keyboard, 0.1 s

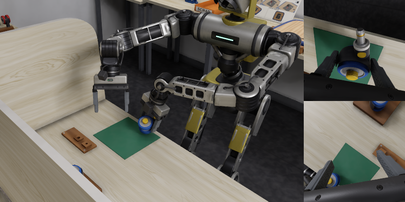R -133 643 965, 1 95 -31, -100 0 -5, 94. L -5 776 1062, -28 95 11, 63 27 -73, 68. Camera 835, 1 53 85, 100 -2 0

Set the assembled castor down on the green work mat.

L> f1 k3 e2 j1 x12
